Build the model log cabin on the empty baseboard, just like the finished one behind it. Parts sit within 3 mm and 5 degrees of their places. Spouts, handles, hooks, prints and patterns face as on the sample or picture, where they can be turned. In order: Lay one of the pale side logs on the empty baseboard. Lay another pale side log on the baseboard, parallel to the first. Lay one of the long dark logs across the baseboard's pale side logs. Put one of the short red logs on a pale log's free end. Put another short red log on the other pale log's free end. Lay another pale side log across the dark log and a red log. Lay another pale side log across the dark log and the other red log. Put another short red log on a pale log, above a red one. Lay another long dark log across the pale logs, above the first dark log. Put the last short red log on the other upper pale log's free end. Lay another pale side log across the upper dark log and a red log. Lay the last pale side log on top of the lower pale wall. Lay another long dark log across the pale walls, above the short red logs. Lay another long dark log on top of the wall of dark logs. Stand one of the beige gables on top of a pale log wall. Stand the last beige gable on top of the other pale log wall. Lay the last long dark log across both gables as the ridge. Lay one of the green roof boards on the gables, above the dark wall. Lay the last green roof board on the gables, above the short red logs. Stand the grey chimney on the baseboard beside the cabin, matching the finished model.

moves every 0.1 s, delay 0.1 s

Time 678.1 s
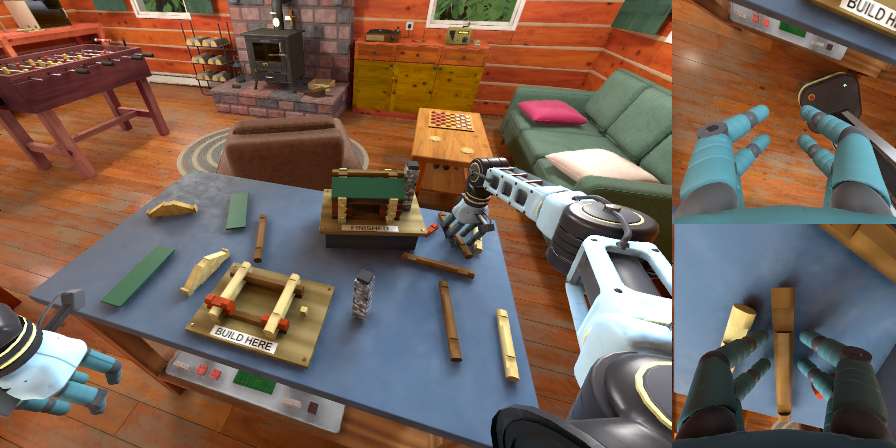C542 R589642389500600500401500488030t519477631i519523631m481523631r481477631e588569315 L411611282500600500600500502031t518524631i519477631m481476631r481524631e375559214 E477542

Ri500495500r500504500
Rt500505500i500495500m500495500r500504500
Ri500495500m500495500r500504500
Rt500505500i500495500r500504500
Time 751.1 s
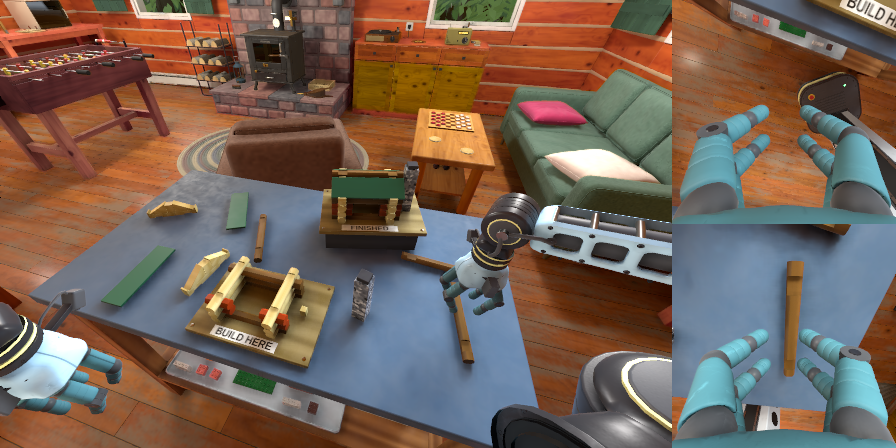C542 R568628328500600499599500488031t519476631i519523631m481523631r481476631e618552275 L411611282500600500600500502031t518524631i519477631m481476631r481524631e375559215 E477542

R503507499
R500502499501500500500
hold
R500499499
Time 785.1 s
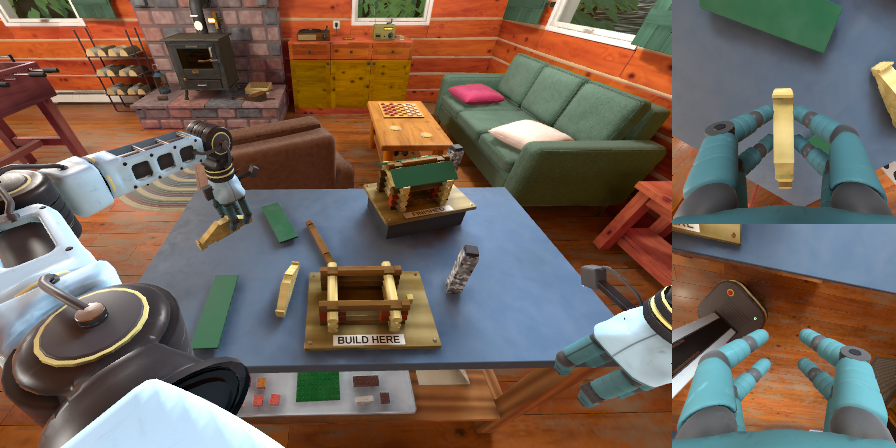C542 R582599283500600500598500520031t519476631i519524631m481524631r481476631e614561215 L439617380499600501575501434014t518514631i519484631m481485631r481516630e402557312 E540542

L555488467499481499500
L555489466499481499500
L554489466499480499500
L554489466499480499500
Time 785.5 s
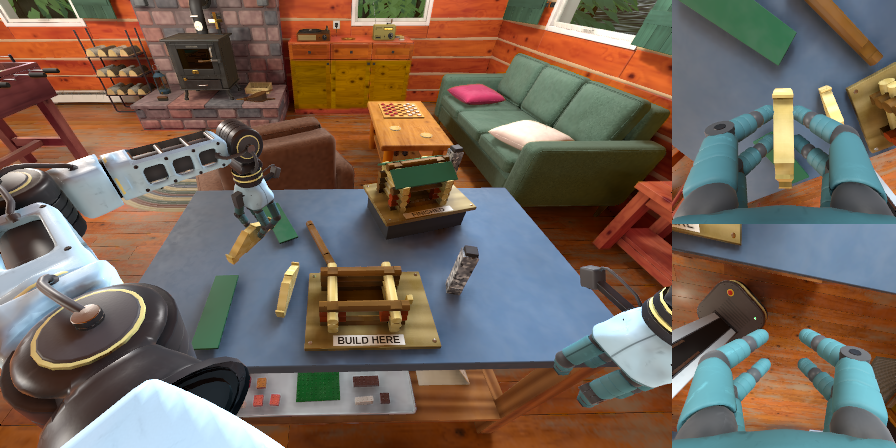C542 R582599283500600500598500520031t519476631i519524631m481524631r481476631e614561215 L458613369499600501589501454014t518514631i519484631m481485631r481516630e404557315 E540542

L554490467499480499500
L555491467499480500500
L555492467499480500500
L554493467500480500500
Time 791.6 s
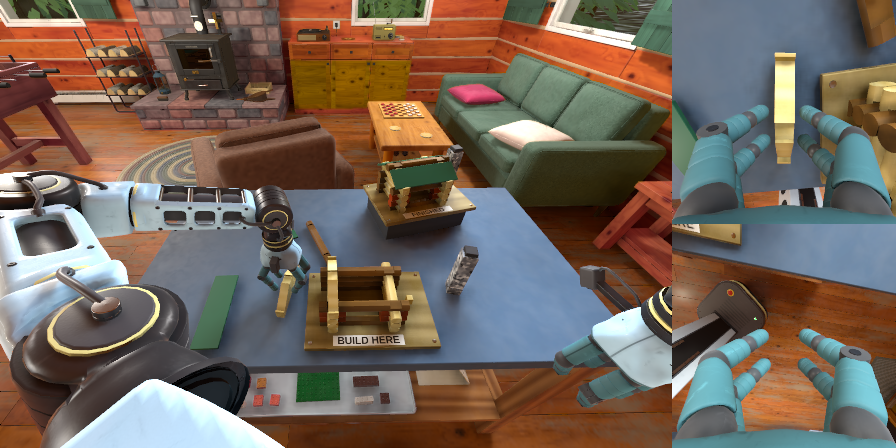C542 R582599283500600500598500520031t519476631i519524631m481524631r481476631e614561215 L470636348500600500599500487031t518524631i519476631m481477631r481524631e404558315 E540542

hold
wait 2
L500500498t500495500i500505500m500504500r500494500
hold
Li500505500m500504500
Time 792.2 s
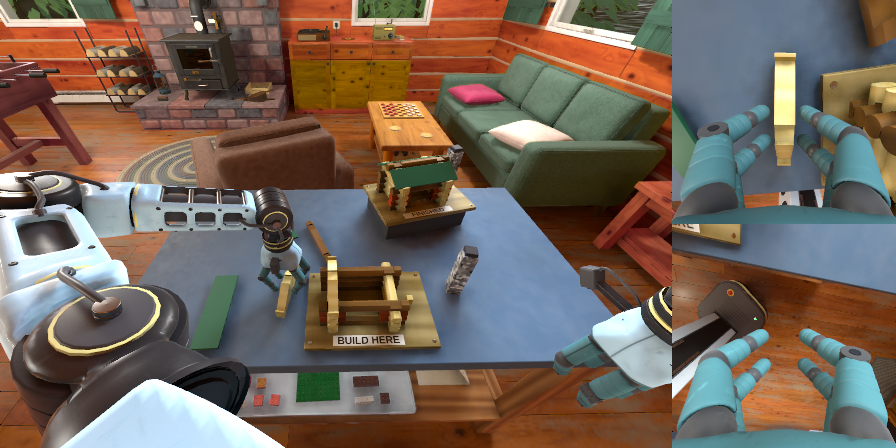C542 R582599283500600500598500520031t519476631i519524631m481524631r481476631e614561215 L470637348500600500599500487025t518520631i519479631m481479631r481520631e404558315 E540542

L500500499t500495500i500505500m500504500r500494500
Lt500495500i500505500m500504500r500494500
Lt500495500i500505500m500504500r500494500
L500498499t500501500i500500499m500502500r500499500
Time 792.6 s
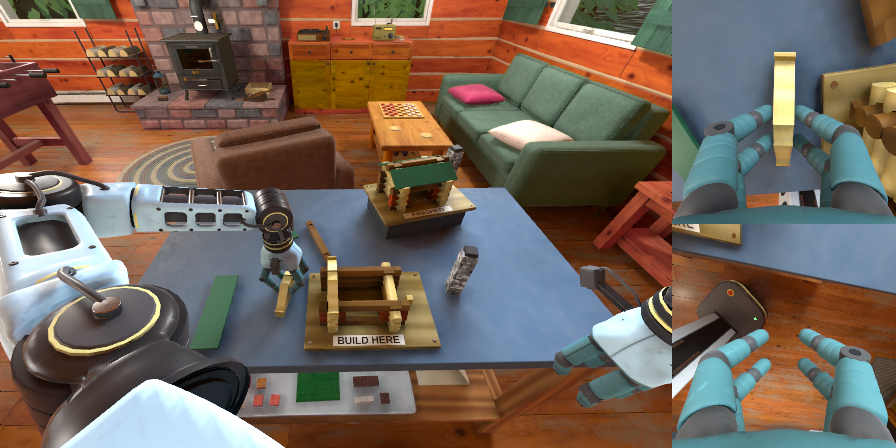C542 R582599283500600500598500520031t519476631i519524631m481524631r481476631e614561215 L470637348500600500599500487017t518516631i519483632m481482631r481516632e404558315 E540542

L500496499t500496498i500508497m500506498r500493497
L500489499t500491496i500514494m500513495r500486494
L500480499t500487495i500519492m500518492r500481491
L500467499t500489496
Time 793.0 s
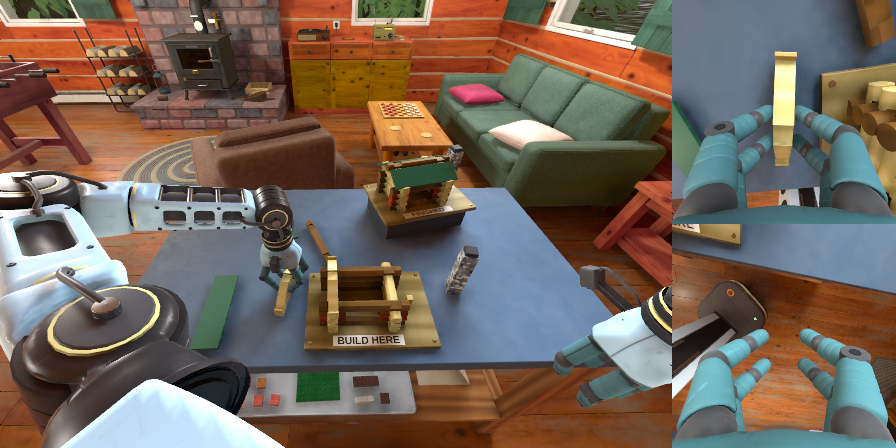C542 R582599283500600500598500520031t519476631i519524631m481524631r481476631e614561215 L470634347500600500599500487015t518515630i519484631m481483631r481514631e404557314 E540542

L500456499m500517493e495499494
L502445498e496499496
L505439497e500500500
L518442495499499500500
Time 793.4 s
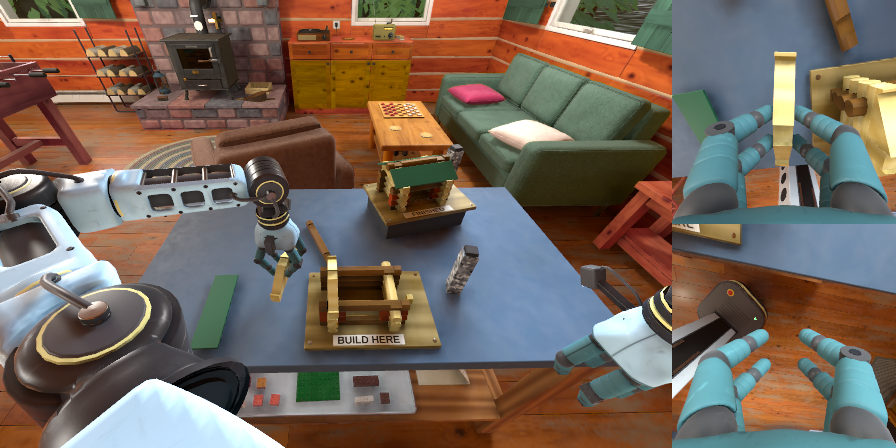C542 R582599283500600500598500520031t519476631i519524631m481524631r481476631e614561215 L470616347500600501599500487015t518515630i519484631m481483630r481514631e402556312 E540542

L533450493499498500500
L550466491500496500500
L560479490500495500500
L566487488500495500500
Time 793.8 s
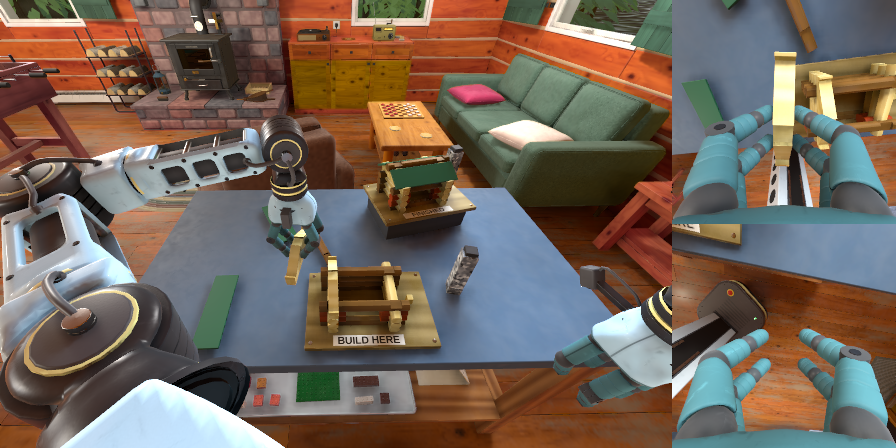C542 R582599283500600500598500520031t519476631i519524631m481524631r481476631e614561215 L486602345500600500600500491015t518515630i519484631m481483630r481514631e413557324 E540542

Re500500501 L566490487500495500500e559499538
L566490486500496500500
L566491487500496500500
L566492487500495499500
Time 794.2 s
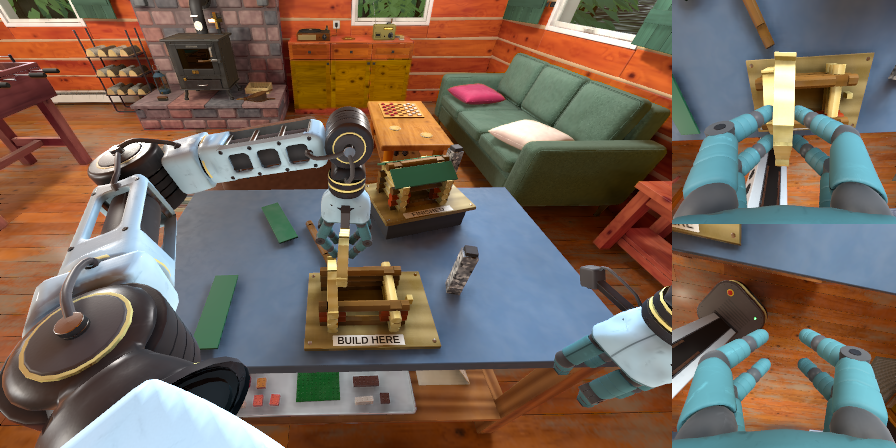C542 R582599283500600500598500520031t519476631i519524631m481524631r481476631e613560215 L509598341499600500600501496015t518515630i519484631m481483630r481514631e434556336 E540542

L563498487500495499500
L549514490
L532530493501498499500
L515536496
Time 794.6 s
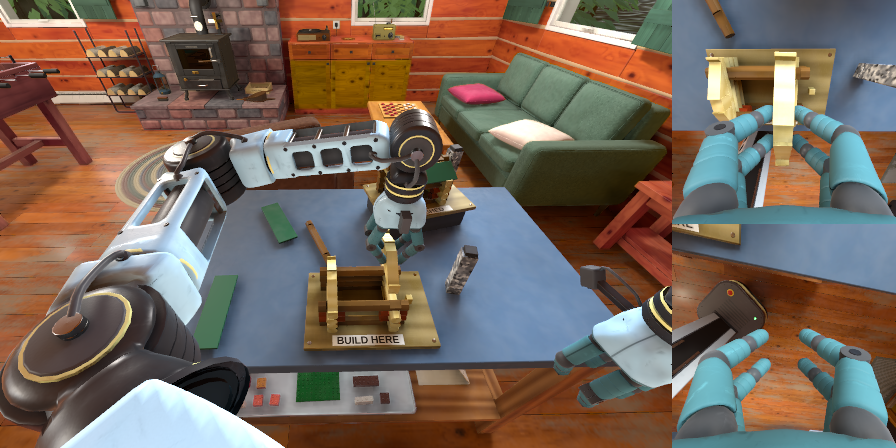C542 R582599283500600500598500520031t519476631i519524631m481524631r481476631e613560215 L528602338499600500600501501015t518515630i519484631m481483630r481514631e452558340 E540542

L505531498
L500520499
hold
hold
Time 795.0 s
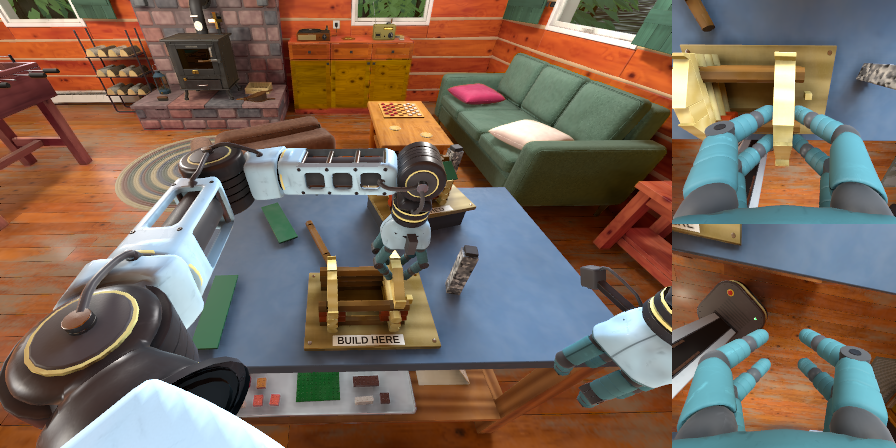C542 R582599282500600500598500520031t519476631i519524631m481524631r481476631e613560215 L529610337500600500600500502015t518515630i519484631m481483630r481514631e453561340 E540542

hold
hold
L500505500500499500500
L500510499500498501500
L500514499500498501500
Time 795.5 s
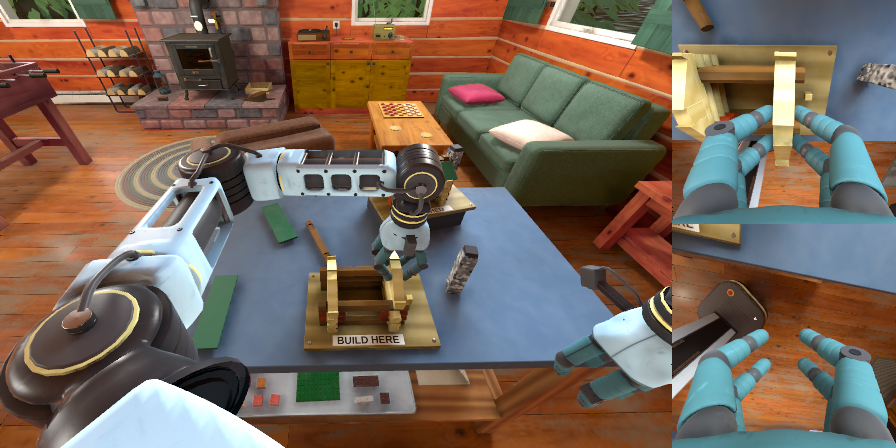C542 R582599282500600500598500520031t519476631i519524631m481524631r481476631e613560215 L529612338500600500600500502015t518515630i519484631m481483630r481514631e453562340 E540542

L500514499
L500512499
L500510499
L500508499
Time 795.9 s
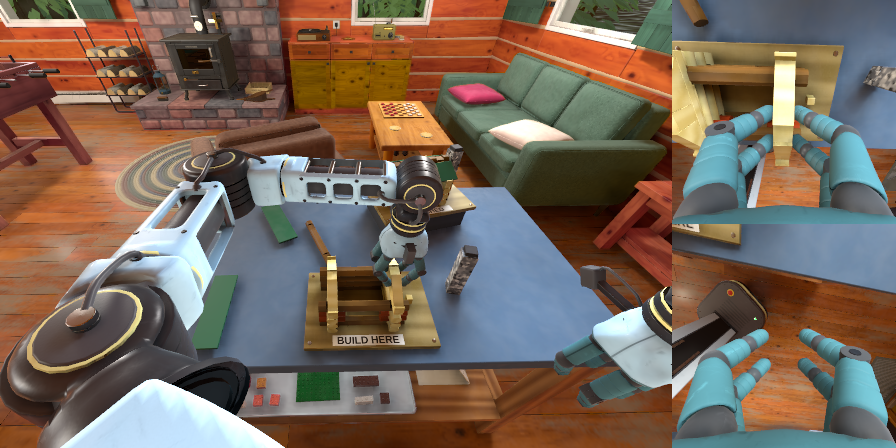C542 R582599282500600500598500520031t519476631i519524631m481524631r481476631e613560215 L530617337499600500600501504015t518515630i519484631m481483630r481514631e454563340 E540542

L499506499
hold
hold
hold
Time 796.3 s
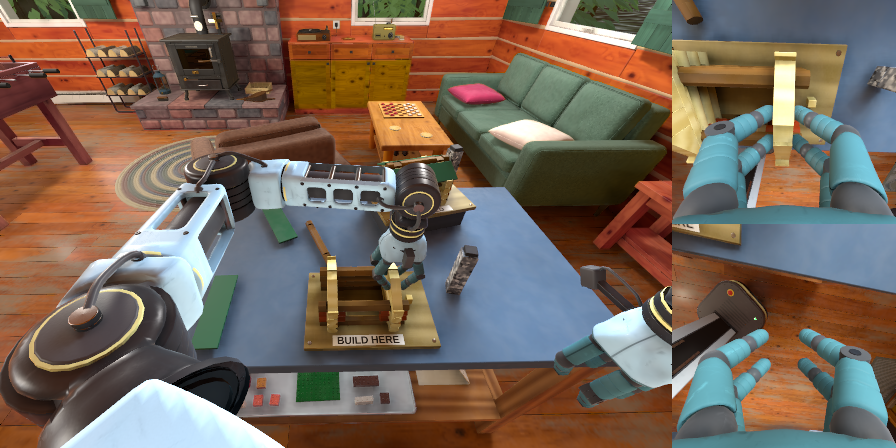C542 R582599282500600500598500520031t519476631i519524631m481524631r481476631e613560215 L530619337499600500600501504015t518515630i519484631m481483630r481514631e453564340 E540542

L500500499t500492497i500514495m500513495r500487495
Lt500497499i500505498m500505498r500496498
Lt500501500i500499500m500499500r500501500
Lt500503500i500497500m500497500r500503500
L500498499t500505500i500495500m500495500r500505500
L500495499t500507500i500493500m500493500r500508500
L499488499i500495500m500496500
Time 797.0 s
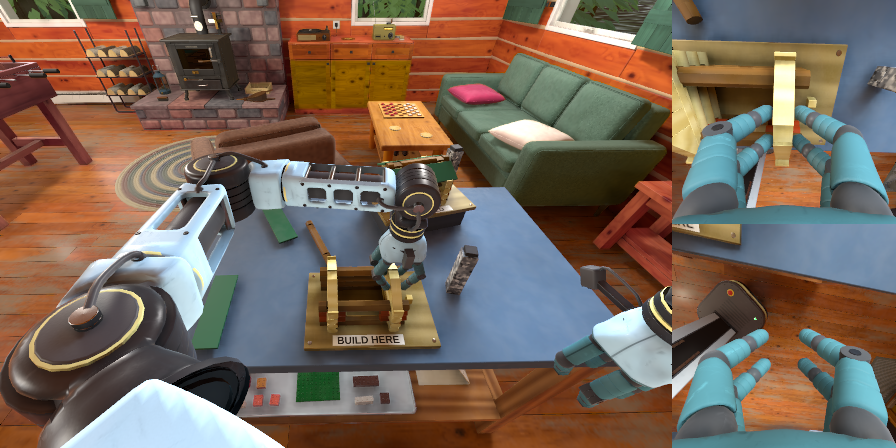C542 R582599282500600500598500520031t519476631i519524631m481524631r481476631e613560215 L530619337499600500600501504023t518519630i519480631m481479631r481518631e454564340 E540542

L498480500r500504500
L496472503500499500500
Re500499501 L491468509500497500500e494485500
L480478522500495500500
